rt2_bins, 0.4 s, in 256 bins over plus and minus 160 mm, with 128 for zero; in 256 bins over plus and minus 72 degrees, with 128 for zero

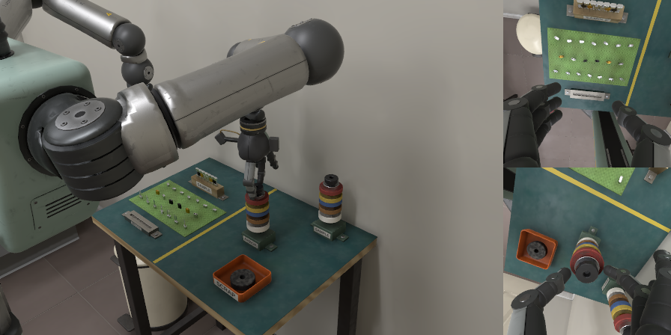R 519 -93 918, 0 -1 -100, 90 44 -1, 47, tips 0 -33 145, 23 94 136, 0 32 146, -23 96 135. L 435 208 935, -1 0 -100, 0 -100 0, 74, tips 0 46 145, 23 -46 146, 0 -45 147, -23 -45 146. Base. Camera -189 -775 1530, 62 61 -50, 68 -73 -5

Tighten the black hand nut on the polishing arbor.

0 125 127 153 128 128 129 163 128 128 128 128 132 126 128 128 128 128 126 130 128 128 128 128 128 128 105 128 128 128 128 128 128 128 128 128 128 128 128 128 128 128
